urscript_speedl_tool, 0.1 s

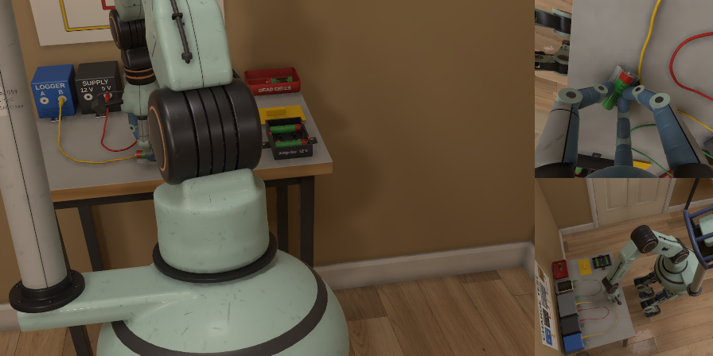R -250 609 1077, 0 100 0, 2 0 100, 8, tips 0 -23 147, 6 3 146, -6 3 146. Base. Camera 633, -2 54 84, 100 3 0

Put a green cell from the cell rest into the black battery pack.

speedl(in_tool([-0.001, -0.007, -0.020, 0.00, 0.00, 0.00]), a=5)
rq_move(246)
set_thumb([0.000, 0.000, 0.000])
set_index([0.000, 0.000, 0.000])
set_middle([0.000, 0.000, 0.000])
set_base([0.000, 0.000, 0.00])
